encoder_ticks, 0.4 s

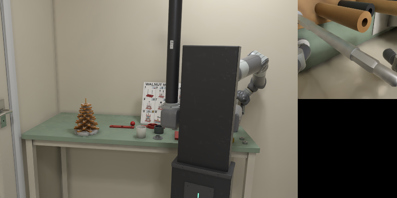R joints 24 74 30 48 -20 92 -144, 750 14 83, -13 63 -77, -17 75 64, 119, tips 0 -72 176, 30 125 157, 0 70 178, -30 123 159. Torso joints 838. Base. Camera -1030 -172 491, 90 40 -19, 41 -91 2
2326,2892,2394,2594,1821,3095,415,119,0,-72,176,30,125,157,0,70,178,-30,123,159,838,0,0,2048

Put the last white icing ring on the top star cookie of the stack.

2321,2912,2390,2570,1816,3103,407,120,0,-73,176,30,124,157,0,70,178,-30,125,157,838,0,0,2048
